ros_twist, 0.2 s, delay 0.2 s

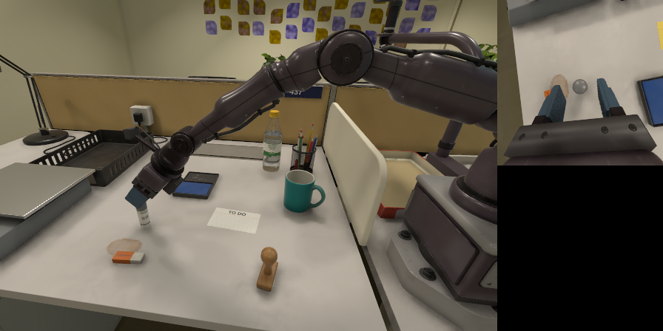R 669 -38 108, 66 -4 -75, -6 -100 0, 54. Camera 374 376 415, 11 -88 -46, -99 -13 1

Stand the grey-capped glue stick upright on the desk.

twist: {linear: {x: 0.038, y: -0.003, z: -0.065}, angular: {x: 0.00, y: 0.00, z: 0.00}}
gripper: {position: 0.054}
